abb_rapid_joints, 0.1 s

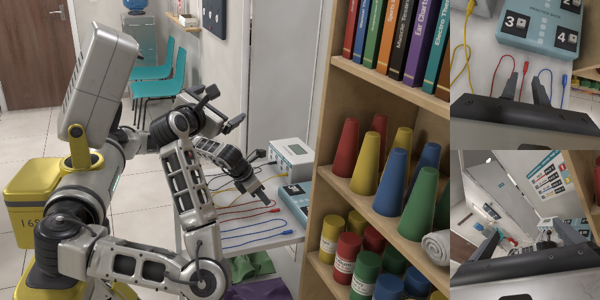R joints 81 16 -29 124 -119 74 59, 370 42 1301, 49 87 -7, 77 -47 -42, 110. L joints 60 49 -61 113 -139 91 71, 517 239 903, 55 16 -82, 29 -96 0, 30. Torso joints 360. Base. Camera 347 -863 1635, 3 89 -45, 100 -4 1
T_ROB_R: MoveAbsJ [81.0,16.5,-29.4,124.3,-118.9,74.3,59.0], vmax, fine, tool0;
T_ROB_R: g_MoveTo 110.0;
T_ROB_L: MoveAbsJ [60.3,48.9,-61.3,113.4,-139.4,91.2,70.6], vmax, fine, tool0;
T_ROB_L: g_MoveTo 29.8;
Set_torso [359.6];
Set_base [0.0,0.0,0.0];

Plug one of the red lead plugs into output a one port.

T_ROB_L: MoveAbsJ [60.2,48.7,-61.4,112.7,-139.5,90.7,70.2], vmax, fine, tool0;
